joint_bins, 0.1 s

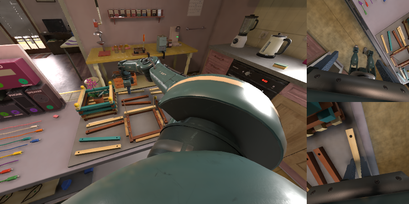R joints 83 42 -112 29 -68 73 -58, 562 -519 28, 0 0 -100, 68 -74 0, 15. L joints 144 37 -112 99 -47 97 -124, 385 160 405, 0 0 -100, 0 -100 0, 110. Torso joints 430. Base. Head -59 43. Camera 72 -71 513, 38 -63 -68, -86 -52 0

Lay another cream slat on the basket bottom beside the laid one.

133 131 127 134 126 130 131 0 128 128 128 128 128 128 128 255 128 128 128 128 128 128
